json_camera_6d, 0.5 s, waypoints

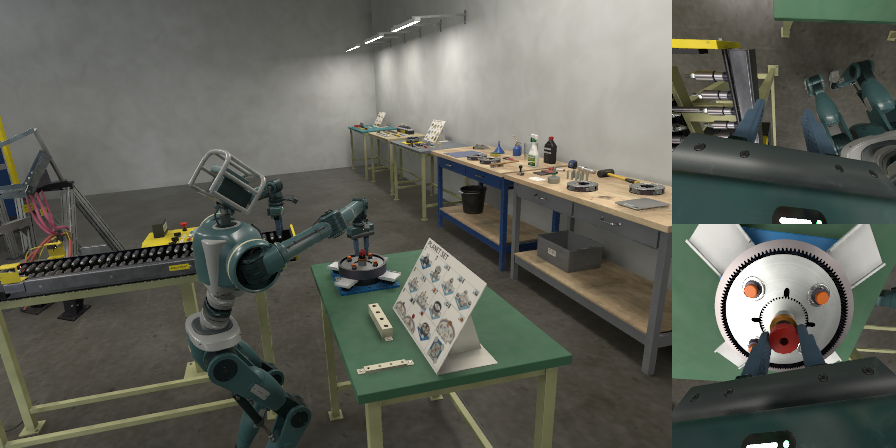R 110 120 1934, 7 95 29, -87 20 -45, 36. L -259 29 2085, 8 95 29, -2 29 -96, 50. Base. Camera 819, -8 -95 -29
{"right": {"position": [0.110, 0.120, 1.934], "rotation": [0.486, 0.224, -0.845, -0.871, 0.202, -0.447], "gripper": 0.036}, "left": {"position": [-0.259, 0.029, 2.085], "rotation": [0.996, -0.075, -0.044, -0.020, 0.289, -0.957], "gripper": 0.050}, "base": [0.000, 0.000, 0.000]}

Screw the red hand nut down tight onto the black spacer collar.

{"right": {"position": [0.109, 0.120, 1.935], "rotation": [-0.009, 0.300, -0.954, -0.998, 0.058, 0.028], "gripper": 0.026}, "left": {"position": [-0.259, 0.029, 2.085], "rotation": [0.996, -0.075, -0.044, -0.020, 0.289, -0.957], "gripper": 0.050}, "base": [0.000, 0.000, 0.000]}
